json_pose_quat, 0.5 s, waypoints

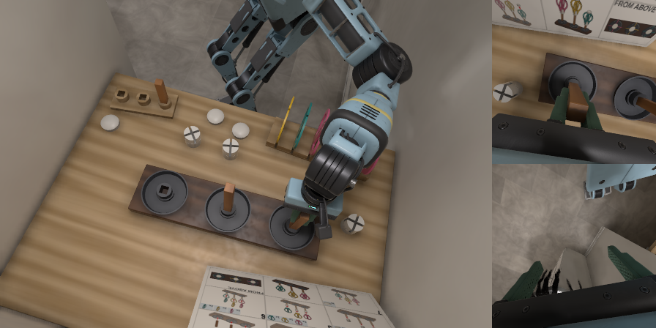R 255 -338 399, 0 0 -100, 0 100 0, 110. L 241 760 134, 13 16 -98, 78 -63 0, 19. Base. Camera 464 832 834, -21 -32 -92, -91 41 7
{"right": {"position": [0.255, -0.338, 0.399], "rotation": [0.000, 0.001, 1.000, 0.000], "gripper": 0.110}, "left": {"position": [0.241, 0.760, 0.134], "rotation": [0.043, -0.897, -0.429, -0.092], "gripper": 0.019}, "base": [0.000, 0.000, 0.000]}

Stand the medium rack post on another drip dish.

{"left": {"rotation": [0.045, -0.896, -0.432, -0.095], "gripper": 0.041}}
